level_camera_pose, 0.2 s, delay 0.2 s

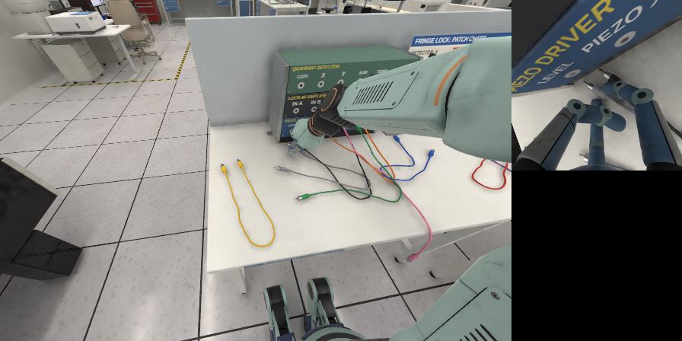R 133 395 470, -22 84 50, 54 53 -65, 27, tips 0 29 108, 15 9 146, -15 9 146. Base. Head -9 49. Camera 1276, 0 75 66, 100 0 0
R533599367478584550554553435027t500500500i500500500m500500500 B500500500 E500500

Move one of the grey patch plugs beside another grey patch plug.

R533601368478584551554553435027t500500501 E499500
